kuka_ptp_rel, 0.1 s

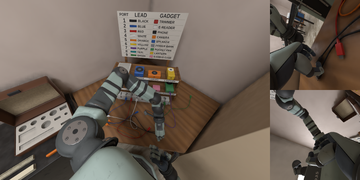R joints -5 29 129 110 23 -65 29, 230 7 1011, 13 1 99, -20 98 1, 14, tips 15 21 91, 14 58 92, 6 36 62, -9 34 55. L joints 90 30 61 105 37 -25 -165, 351 45 809, 14 -23 -96, 83 56 -1, 13, tips 14 -21 91, 14 -56 92, 5 -36 62, -9 -34 55. Torso joints 739. Base. Head 40 49. Camera 113 50 1468, 50 42 -76, 64 -77 0

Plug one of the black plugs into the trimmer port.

R: GRIP(14.0)
L: PTP_REL {A1 1.36, A2 -0.03, A3 0.60, A4 0.64, A5 0.39, A6 -0.75, A7 1.28}
L: GRIP(12.2)
